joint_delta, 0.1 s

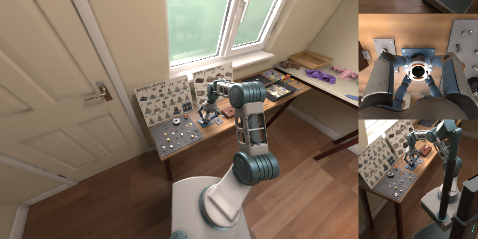R joints 48 -56 42 85 0 53 -63, 619 -56 805, 0 0 -100, 31 95 0, 50, tips 0 -34 156, 34 0 157, 0 35 157, -35 0 157. Torso joints 529. Base. Head -1 50. Camera 17 162 1496, 64 -1 -77, -1 -100 0

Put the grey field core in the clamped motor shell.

R501498503504500492500485t500512496i478500491m504478491r522500491 B500500500
